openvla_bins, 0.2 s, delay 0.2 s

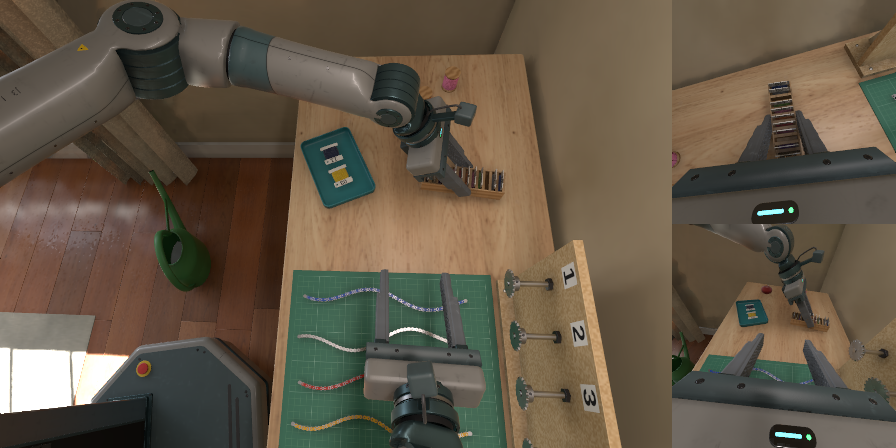R 112 84 559, 10 -63 77, 99 4 -9, 74. L 240 -86 738, 62 37 69, -19 92 -33, 43. Camera 710, -7 -35 -93

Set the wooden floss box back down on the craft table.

128 128 128 128 128 128 147 128 128 129 128 128 128 66
